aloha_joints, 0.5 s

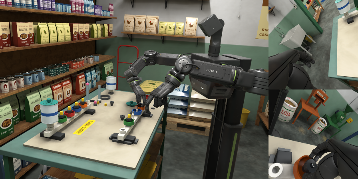R joints 92 42 -106 96 127 -62 -75, 455 -102 104, 0 -1 -100, -43 90 -1, 35, tips 13 16 104, 20 63 105, 5 64 105, -8 34 56, -18 32 50. L joints 126 76 -115 104 76 -68 41, 529 409 265, 0 0 -100, -98 -21 0, 69, tips 13 2 105, 20 -80 105, 5 -80 105, -8 -33 55, -18 -33 50. Torso joints 753. Base. Camera 834 1244 598, -23 -93 -28, -97 23 5
[2.196, 1.334, -2.015, 1.812, 1.333, -1.188, 0.720, 0.86, 0.013, 0.002, 0.105, 0.020, -0.080, 0.105, 0.005, -0.080, 0.105, -0.008, -0.033, 0.055, -0.018, -0.033, 0.050, 1.611, 0.732, -1.847, 1.683, 2.210, -1.076, -1.312, 0.44, 0.013, 0.016, 0.104, 0.020, 0.063, 0.105, 0.005, 0.064, 0.105, -0.008, 0.034, 0.056, -0.018, 0.032, 0.050, 0.753, 0.000, 0.000, 0.000]

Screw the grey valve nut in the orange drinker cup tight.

[2.196, 1.335, -2.015, 1.811, 1.334, -1.189, 0.719, 0.86, 0.013, 0.001, 0.105, 0.020, -0.080, 0.105, 0.005, -0.080, 0.105, -0.008, -0.034, 0.055, -0.018, -0.033, 0.050, 1.603, 0.688, -1.839, 1.622, 2.250, -1.175, -1.459, 0.43, 0.013, 0.016, 0.104, 0.020, 0.062, 0.105, 0.005, 0.063, 0.105, -0.008, 0.034, 0.055, -0.018, 0.033, 0.049, 0.753, 0.000, 0.000, 0.000]
